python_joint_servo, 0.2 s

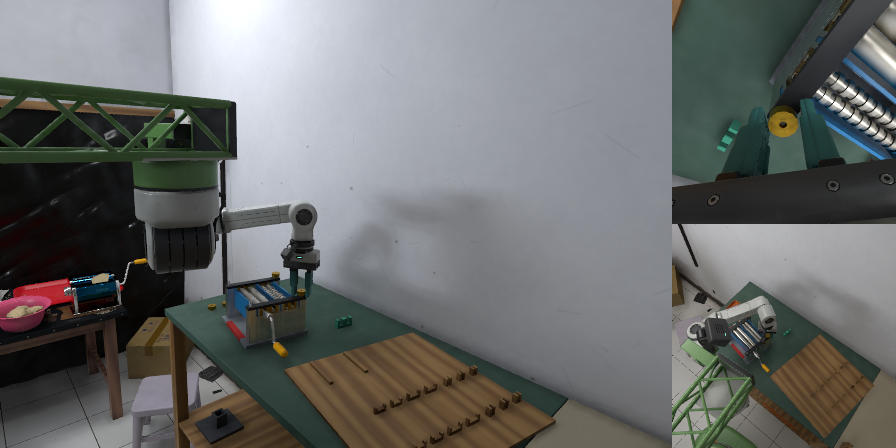R joints -70 81 85 107 -83 -98 -68, 738 116 133, 0 0 -100, -52 85 0, 31. Torso joints 354. Base. Camera -2 -701 569, 72 67 -21, 69 -73 4
arm.servo_j([-1.220, 1.408, 1.478, 1.869, -1.444, -1.708, -1.183])
arm.gripper.move(0.031)
torso.move(0.354)
base.move(0.000, 0.000, 0.000)

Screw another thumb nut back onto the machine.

arm.servo_j([-1.220, 1.387, 1.460, 1.869, -1.430, -1.729, -1.658])
